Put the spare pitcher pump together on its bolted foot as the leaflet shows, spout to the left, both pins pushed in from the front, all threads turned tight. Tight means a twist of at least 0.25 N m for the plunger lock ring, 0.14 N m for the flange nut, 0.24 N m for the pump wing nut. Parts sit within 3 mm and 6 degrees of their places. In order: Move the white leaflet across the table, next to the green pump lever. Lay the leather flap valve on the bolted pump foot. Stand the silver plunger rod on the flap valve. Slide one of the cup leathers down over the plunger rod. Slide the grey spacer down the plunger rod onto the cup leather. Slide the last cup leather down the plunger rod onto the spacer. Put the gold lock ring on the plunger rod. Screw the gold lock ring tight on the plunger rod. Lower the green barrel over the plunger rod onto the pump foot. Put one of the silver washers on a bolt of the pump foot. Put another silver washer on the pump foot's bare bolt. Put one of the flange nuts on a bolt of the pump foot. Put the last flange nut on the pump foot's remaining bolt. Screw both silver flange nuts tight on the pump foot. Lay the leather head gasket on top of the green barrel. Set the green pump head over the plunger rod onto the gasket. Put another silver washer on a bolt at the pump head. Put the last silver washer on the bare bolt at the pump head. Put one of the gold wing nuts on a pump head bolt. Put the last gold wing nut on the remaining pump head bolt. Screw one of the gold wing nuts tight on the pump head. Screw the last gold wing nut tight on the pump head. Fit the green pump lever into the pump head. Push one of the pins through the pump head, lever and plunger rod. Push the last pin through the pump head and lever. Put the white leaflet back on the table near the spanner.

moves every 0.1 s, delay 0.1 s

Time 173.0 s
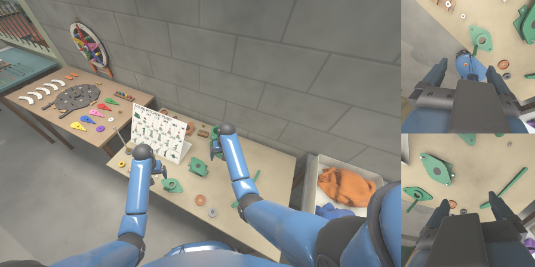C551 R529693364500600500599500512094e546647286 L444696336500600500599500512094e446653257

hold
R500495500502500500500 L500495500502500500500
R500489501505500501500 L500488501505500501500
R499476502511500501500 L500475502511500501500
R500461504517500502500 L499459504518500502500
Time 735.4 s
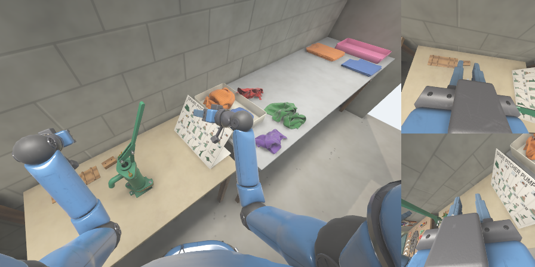C551 R498625381436543564576551541034e548649282 L372623342456565562582500558024e426648265

hold
B500496506
B501487519
B502476535
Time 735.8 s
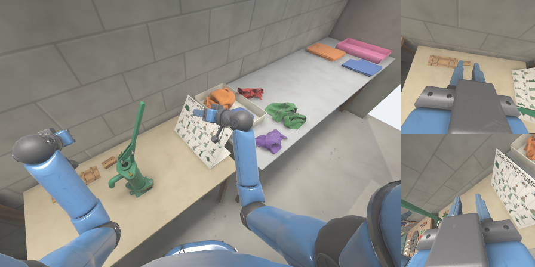C551 R498625381436543564576551541034e548649282 L373623342456565562582499558024e427648265

B502467549
B503461559
B504457564
R501500500 B504458563
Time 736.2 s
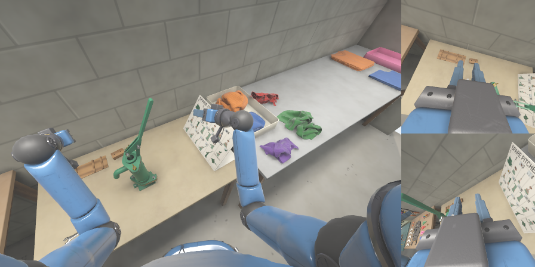C551 R498625381436543564576551541034e548649282 L372623342456565562582499558024e427648265

B503462558
B503469548
B502478534
B501490517
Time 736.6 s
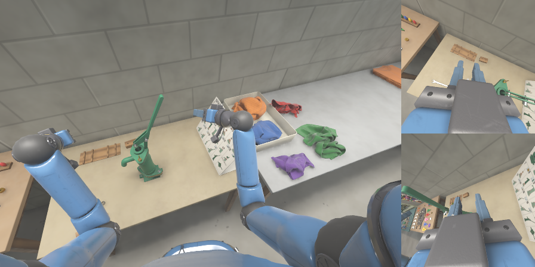C551 R498625381436543564576551541034e547649282 L372623342456564563582500558024e426648265

hold
hold
hold
hold
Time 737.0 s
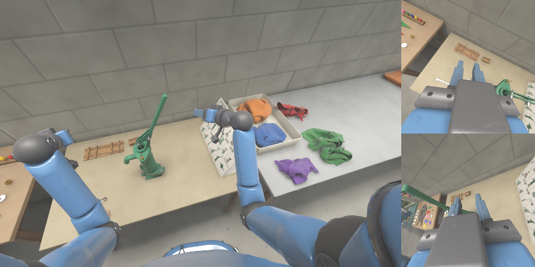C551 R498625381436543564576551541034e548649282 L372623342456565562582500558024e426648265

hold
hold
hold
hold
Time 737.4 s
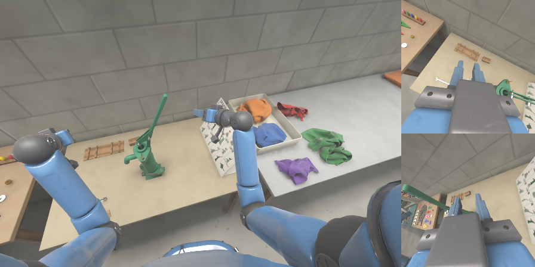C551 R498625381436543564576551541034e547649281 L372623342456564562582500558024e426648265

hold
R506505503498500500500
R515511507497499499500
R527520514495498499500
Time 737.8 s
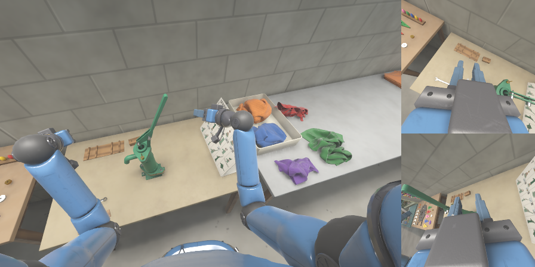C551 R500627382436545563576551540034e549649283 L373623342456565562582499558024e427648265

R537527520493498498503
R544530522493498498500
R547530523493499497509
R548529523494500496500
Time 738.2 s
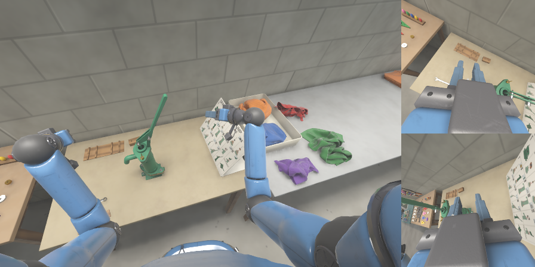C551 R514637389435551557576553538034e553647287 L372623342456565562582500558024e426648265

R550526522495501495500
R553524519494501495500
R554523517494501495500
R553524514494501496500
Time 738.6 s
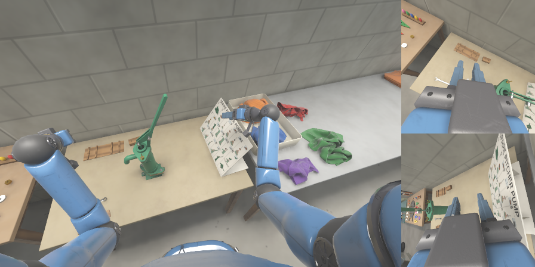C551 R540651400440561551579551533043e563641297 L372623342456565563582500558024e426648265

R549525512494501497500
R536524511496501497500
R522522510497500498500
R508517508
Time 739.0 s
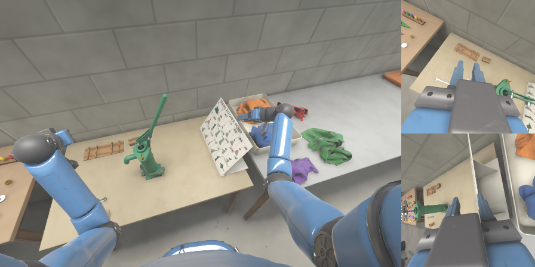C551 R558662406442567547582550528043e570635304 L372623342456564562582500558024e426648265

R499511506
R497505503500501499500
hold
hold
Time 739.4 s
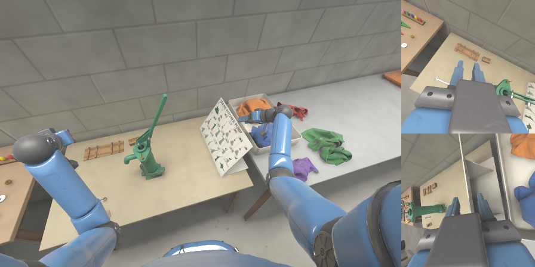C551 R559666408443568546582550528043e570635305 L372623342456565562582500558024e426648265

hold
hold
R496505503
R491510507
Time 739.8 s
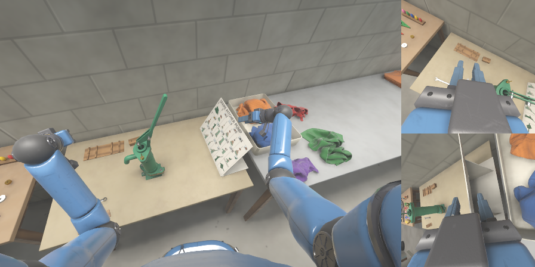C551 R558667409443568546582550528043e570634305 L372623342456564562582500558024e426648265

R488513510
R486515511
R487515511500501500500
R490513509
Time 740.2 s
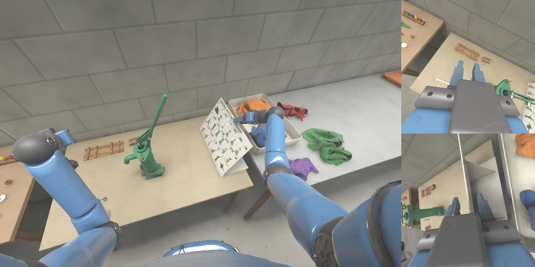C551 R553674413443568546582550527043e568632308 L372623342456565562582500558024e426648265

R491511507
R491510507500500500500
R493508506
R495506504
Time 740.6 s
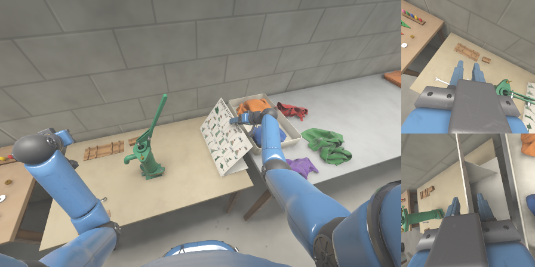C551 R549679417443568546582550527043e566629312 L372623342456565562582500558024e426648265

R497502502
R499500500
hold
R500500499500500500460
R500500500500500500460
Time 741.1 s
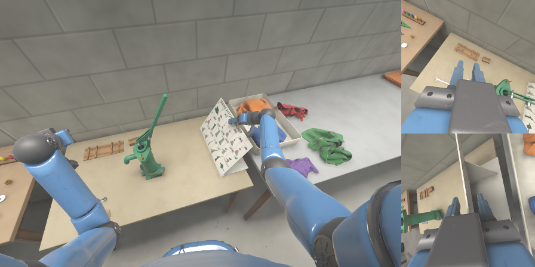C551 R548679417443568546582550527043e566629312 L372623342456565562582500558024e426648265

R500500500500500500460
hold
hold
R500499500500500500471
hold
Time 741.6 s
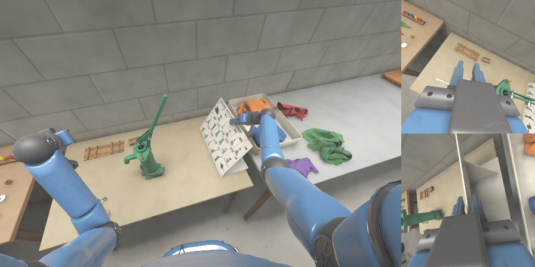C551 R548679417443568546582550527008e566629312 L372623342456565562582500558024e426648265

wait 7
R501499500
hold
hold
R500499499
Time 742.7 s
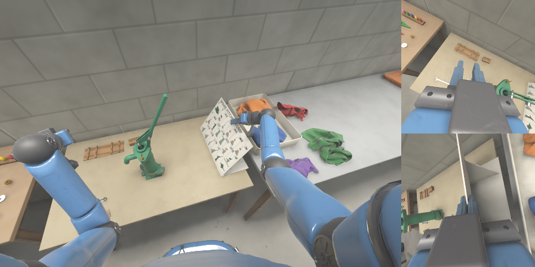C551 R548679417443568546582550527007e566629312 L372623342456565562582500558024e426648265

hold
hold
R500497500
R500494500
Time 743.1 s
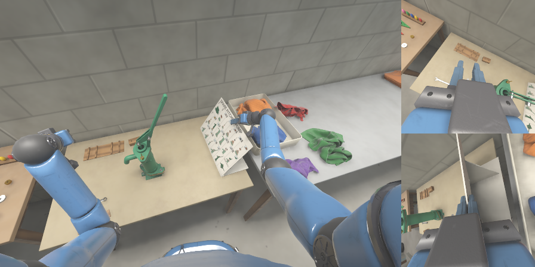C551 R548679417444568546582550527007e566629312 L372623342456565562582500558024e426648265

R500489500
R500487499
R500487499
R500489499
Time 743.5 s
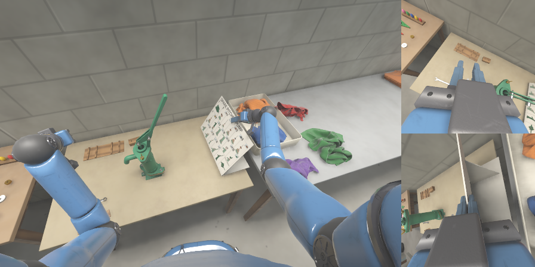C551 R548675417444569546583550527007e566629312 L372623342456565562582500558024e426648265

R500493500
hold
R500499500500500501500
hold
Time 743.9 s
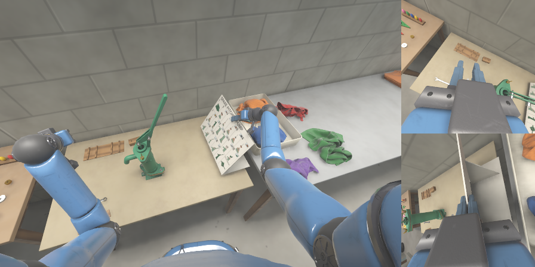C551 R548673417444569546582550527007e566629312 L372623342456565562582500558024e426648265

R500498499500500501500
hold
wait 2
R500496498
R499493496500499501500
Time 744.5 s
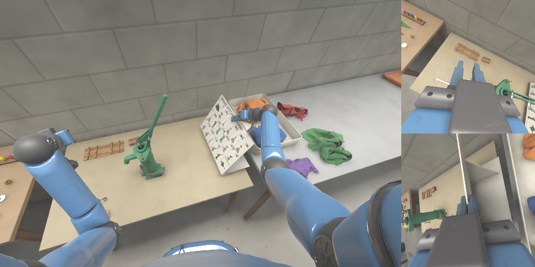C551 R548673417443568546582550527007e566630311 L372623342456565562582500558024e426648265

R496489492500498501500
R492485487501497501500
R486484479501496501500
R481484471500494501500
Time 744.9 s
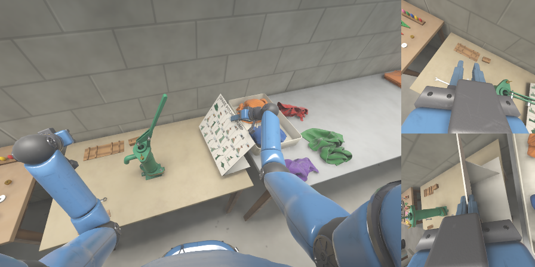C551 R545667411441568544581550531007e564634307 L372623342456565562582500558024e426648265

R477487464500492501500
R474489460501491502500
R474492457501490502500
R476493455501490502500
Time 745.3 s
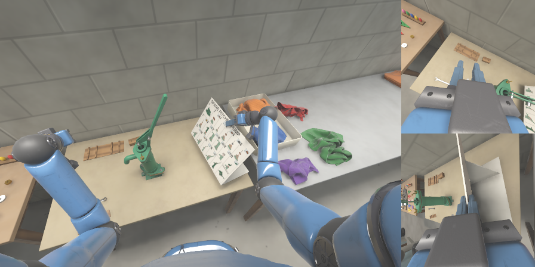C551 R535663396436568537577551539007e562640299 L372623342456565562582500558024e426648265

R480493454501491503500
R483493452501491503500
R487492451501491503500
R490492451501491504500
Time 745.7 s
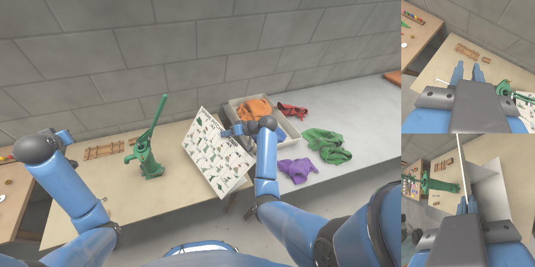C551 R527660373429565528568552551007e558649282 L372623342456565562582500558024e426648265

R491493451502491504500
R490494451502491504500
R484496453501489504500
R477497455500487503500
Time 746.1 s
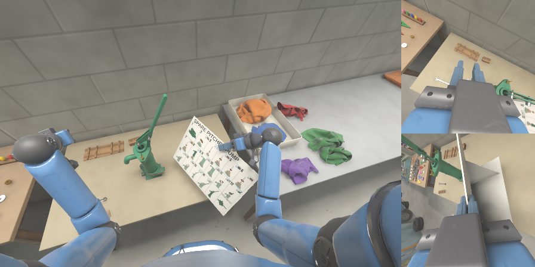C551 R522657351423561519557554562007e556654268 L372623342456565562582500558024e426648265

R471499458500486502500
R467500461500485502500
R464500463500485502500
R463500466500485501500
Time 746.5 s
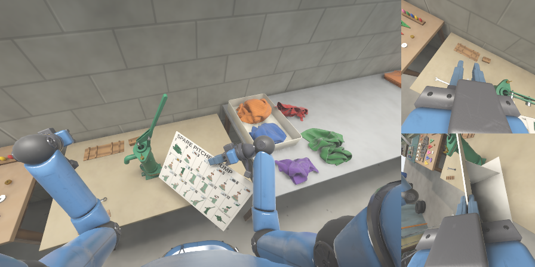C551 R508657334420560502542554573007e554655260 L372623342456565562582500558024e426648265

R463501468500485500500
R464502470499486500500
R467502474499488500500
R472501479500491500500
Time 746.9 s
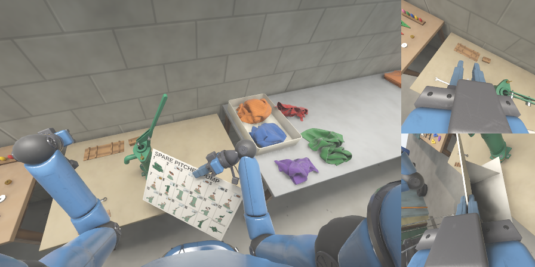C551 R492658320422561484526554580007e552655258 L372623342456565562582500558024e426648265

R479500485500493501500
R485500489499494501500
R489500492499496500500
R491500493500497500500
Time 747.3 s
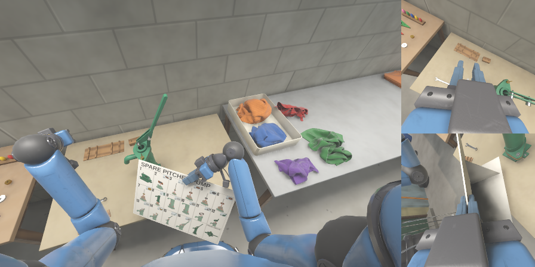C551 R485659315424561478519554582007e551655258 L372623342456565562582500558024e426648265

R494499496
hold
R500499500499500500500
hold
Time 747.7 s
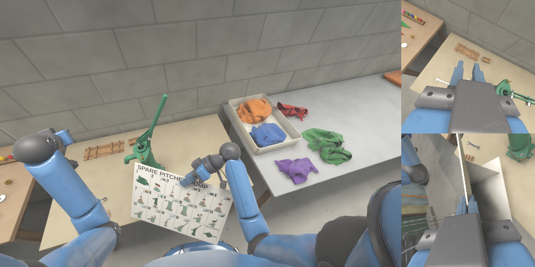C551 R483659314424561477518553583007e551655258 L372623342456565562582500558024e426648265

R501499500499500501500 B500501501
B502507511
B505519528
B507530543
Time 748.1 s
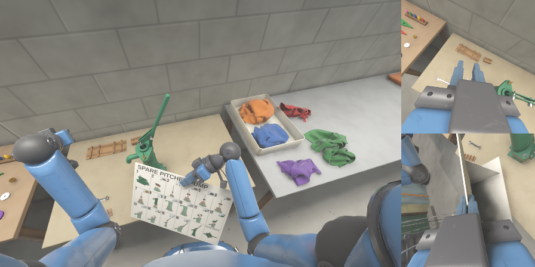C551 R482659314424560476517554582007e547655258 L371622342455564562581500558024e423648265

R492500500 B508536549
B508534546
B506524535
B503511518
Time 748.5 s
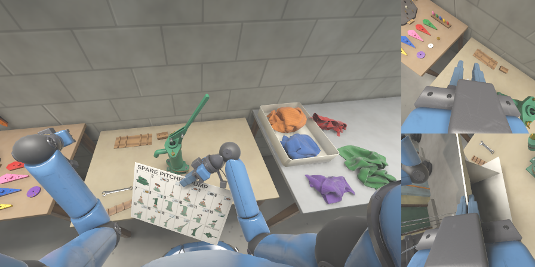C551 R484659314425561476518554582007e556655257 L373624342457565562582499558024e432648265

B504506512
B512513522
B520523537
B525530546
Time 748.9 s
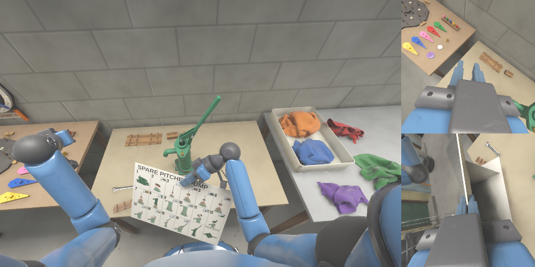C551 R480658315423560477517554583007e545655260 L371621343455563563582501558024e420649267

B525532546
B521527538
B512515523
B505504509
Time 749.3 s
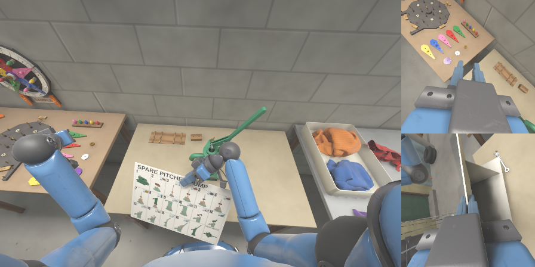C552 R485660313425562476518554582007e556655256 L374626341457566562582499558024e432648262

B506502508
B513506516
B522511524
B528515530
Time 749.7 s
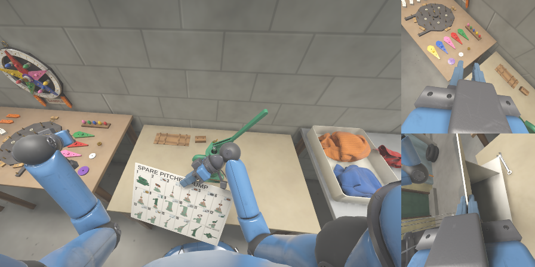C551 R481658315424560477517553583007e547655260 L371621343455563563582500558024e423649268

B531518534
B530518534
B527515530
B521511524
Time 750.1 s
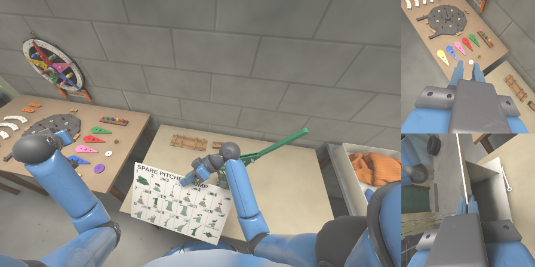C552 R484659313425561476518554582007e554655254 L373624341456565562582499558024e430648263

B514507517
B506503509
hold
hold
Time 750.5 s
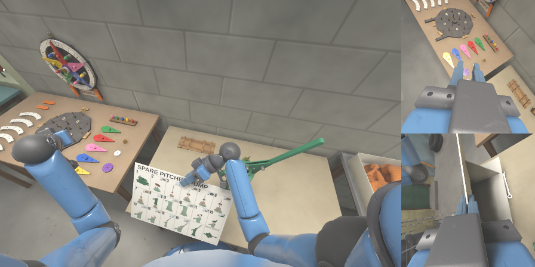C551 R483659314424561476518554582007e551655258 L373623342456565562582500558024e427648264

hold
hold
hold
hold
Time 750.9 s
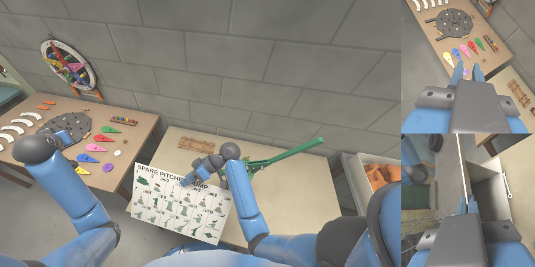C551 R483659314424561476517554583007e550655258 L372623342456564563582500558024e426648265

hold
hold
hold
R498499502
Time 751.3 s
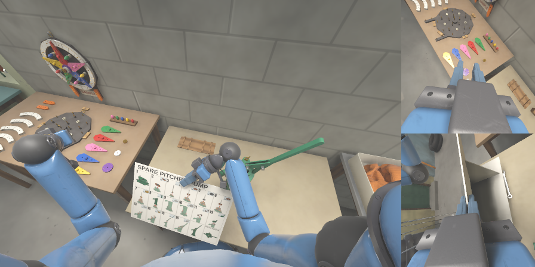C551 R483659314424561476518554582007e551655258 L372623342456565562582500558024e426648265

R493499506500500500500
R487499512500501499500
R482500518500501498500
R477501525500501497500
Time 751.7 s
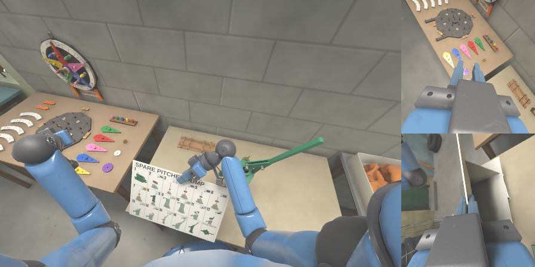C551 R477659319426563477519553583007e548654264 L372623342456565562582500558024e426648265

R473501531500502497500
R474501537500502497500
R478503541500501497500
R486504545500501498500
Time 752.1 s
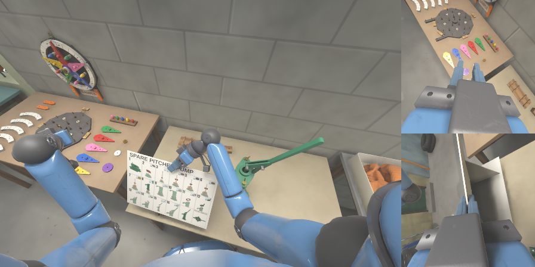C551 R466661335429567479523552582007e540649280 L372623342456565562582500558024e426648265

R495506548500501498500
R502506549
R507506548500500500500
R511505548500499500500
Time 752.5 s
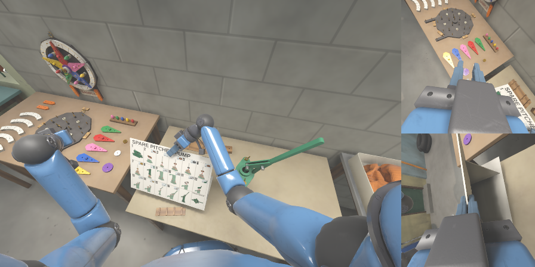C551 R465664354430568479524551582007e536643292 L372623342456565562582500558024e426648265

R513504547501499500500
R516506541500499500500
R519510533
R519515523500500500500
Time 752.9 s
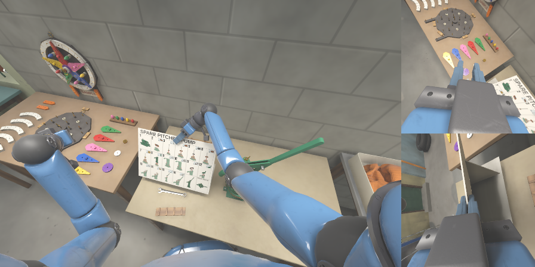C551 R470667373430568477522551583007e535631308 L372623342456565562582500558024e426648265

R516518514
R510518507
R505516502
R502512500
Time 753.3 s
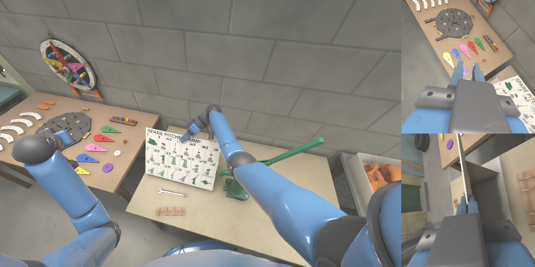C551 R476675379430568477522551583007e536625315 L372623342456565562582500558024e426648265

R501508500
R500505500
R500503500
hold
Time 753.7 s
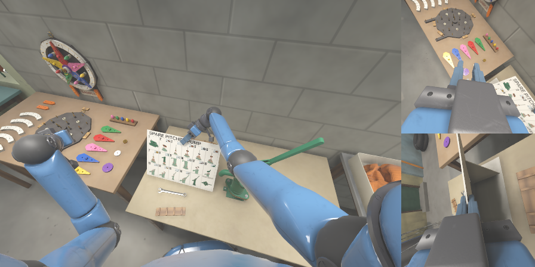C551 R476679379430568477522551583007e537623316 L372623342456565562582500558024e426648265

R501499499
hold
hold
R500499499
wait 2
R500499499
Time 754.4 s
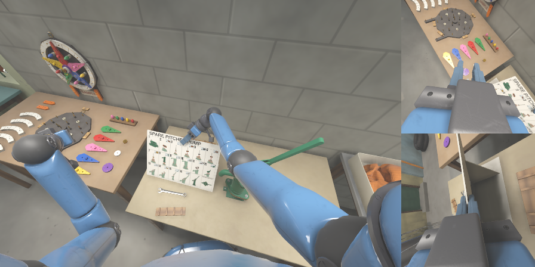C551 R476679379430568477522551583007e537623316 L372623342456565562582500558024e426648265

hold
hold
R499500499500499500533
hold
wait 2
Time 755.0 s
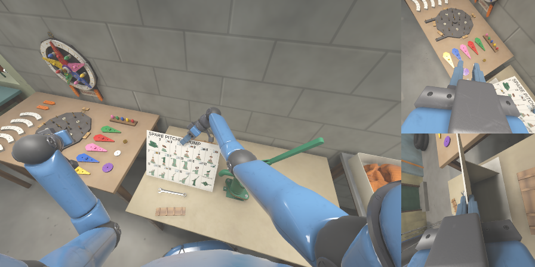C551 R476679379430568477522550584008e536623316 L372623342456565562582500558024e426648265

hold
hold
hold
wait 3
R506494501
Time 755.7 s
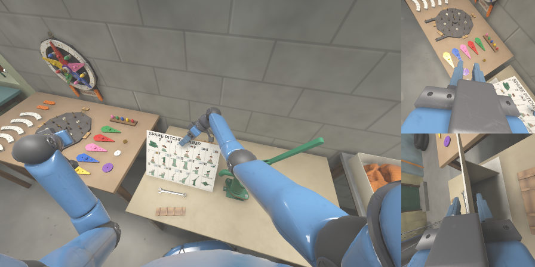C551 R476679379430568477522551583040e536623317 L372623342456565562582500558024e426648265

R512489503
R516485505
R518482506
R520481506
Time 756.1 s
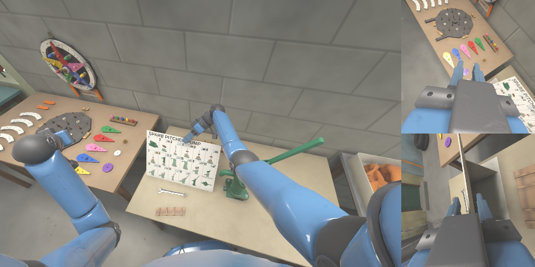C551 R482673381430568477522551584040e540624317 L372623342456565562582500558024e426648265

R518480505
R513479500501500501500
R505479492503499502500
R496481481505497502500
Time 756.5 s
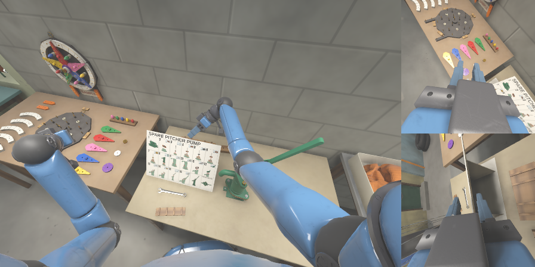C551 R488664381430568478521549585040e543627314 L372623342456565562582500558024e426648265

R488481471506496503500
R484484462507495503500
R482487456509494504500
R481490451512494505500
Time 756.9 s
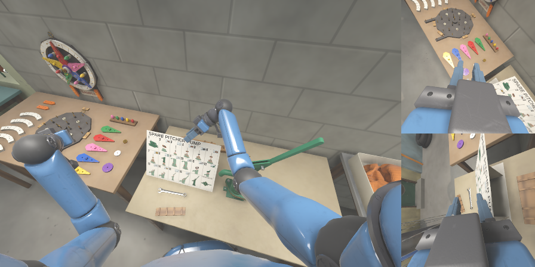C551 R482657365428567481513539591040e542638301 L372623342456565562582500558024e426648265

R481492447514493505500
R480494445516492506500
R479495445516492506500
R479495445516493506500
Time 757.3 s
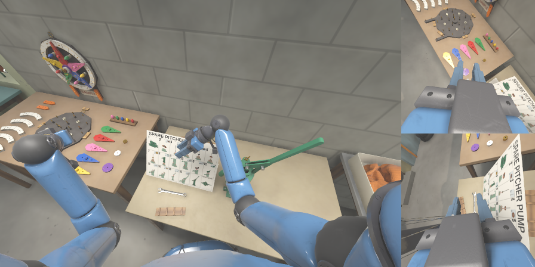C551 R475654345425565489502520598040e542647285 L372623342456565562582500558024e426648265

R480495448515494506500
R484496456512495506500
R488496466510495505500
R493497478507497503500
